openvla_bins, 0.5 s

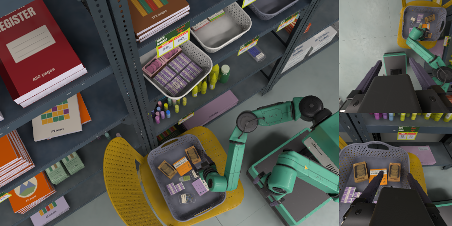R 142 228 1676, -27 -33 90, 91 -40 12, 69. L 331 276 1193, 3 37 93, -55 -77 33, 80. Camera 2200, -3 -37 -93

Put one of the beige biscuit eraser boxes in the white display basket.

122 133 184 128 128 128 184 128 128 128 128 128 128 255
